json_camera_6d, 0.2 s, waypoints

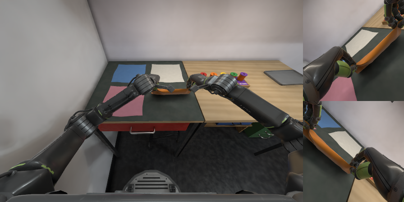R 222 -72 618, -6 41 91, -23 -89 39, 0, tips 15 43 122, 21 56 124, 4 58 125, -13 54 122, -28 55 109. L 24 -70 617, 7 42 91, -23 89 -39, 0, tips 17 -46 121, 16 -60 126, 4 -54 124, -12 -51 122, -27 -53 110. Base. Head 0 49. Camera 1323, 0 -66 -75
{"right": {"position": [0.222, -0.072, 0.618], "rotation": [-0.970, 0.188, -0.152, -0.233, -0.893, 0.386], "gripper": 0.000, "thumb": [0.015, 0.043, 0.122], "index": [0.021, 0.056, 0.124], "middle": [0.004, 0.058, 0.125], "ring": [-0.013, 0.054, 0.122], "little": [-0.028, 0.055, 0.109]}, "left": {"position": [0.024, -0.070, 0.617], "rotation": [0.969, 0.184, -0.162, -0.235, 0.889, -0.392], "gripper": 0.000, "thumb": [0.017, -0.046, 0.121], "index": [0.016, -0.060, 0.126], "middle": [0.004, -0.054, 0.124], "ring": [-0.012, -0.051, 0.122], "little": [-0.027, -0.053, 0.110]}, "base": [0.000, 0.000, 0.000], "head": [-0.001, 0.850]}

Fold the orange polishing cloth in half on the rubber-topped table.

{"right": {"position": [0.222, -0.052, 0.606], "rotation": [-0.970, 0.190, -0.154, -0.240, -0.857, 0.456], "gripper": 0.000, "thumb": [0.016, 0.050, 0.119], "index": [0.021, 0.051, 0.123], "middle": [0.005, 0.056, 0.124], "ring": [-0.013, 0.054, 0.122], "little": [-0.028, 0.055, 0.109]}, "left": {"position": [0.024, -0.051, 0.606], "rotation": [0.969, 0.185, -0.162, -0.240, 0.853, -0.464], "gripper": 0.000, "thumb": [0.019, -0.068, 0.109], "index": [0.019, -0.038, 0.117], "middle": [0.004, -0.049, 0.121], "ring": [-0.012, -0.051, 0.122], "little": [-0.027, -0.054, 0.110]}, "base": [0.000, 0.000, 0.000], "head": [-0.002, 0.850]}
